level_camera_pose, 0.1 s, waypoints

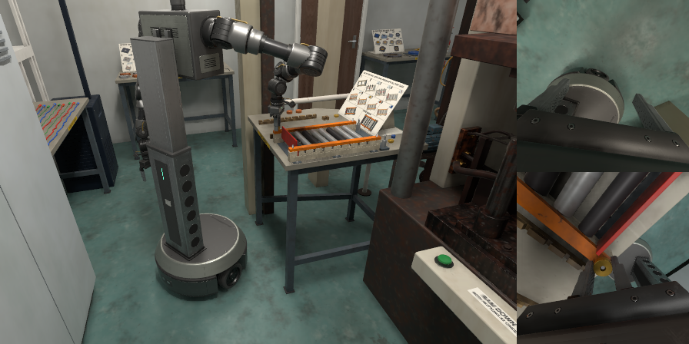R 84 602 1575, 1 100 0, -32 0 -95, 29. L -695 986 1787, 0 100 0, 49 0 87, 110. Base. Camera 1549, -1 48 88, 100 2 0
R521651644501600500468500405029 L326747697500600500549500587110 B500500500

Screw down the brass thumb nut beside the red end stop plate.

R521650644501600500412501453020 L326747697500600500550500587110
